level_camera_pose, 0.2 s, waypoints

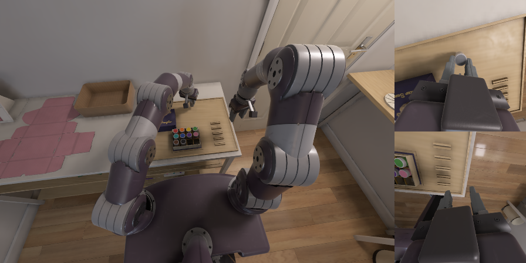R 191 566 422, -1 100 1, 92 0 40, 44. L -37 656 610, 9 95 31, 96 0 -29, 27. Base. Camera 746, 0 86 51, 100 0 0
R548641355499600501592500540044 L491664403509595531596500471027 B500500500

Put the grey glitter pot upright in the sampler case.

L491659390502595532600500493023
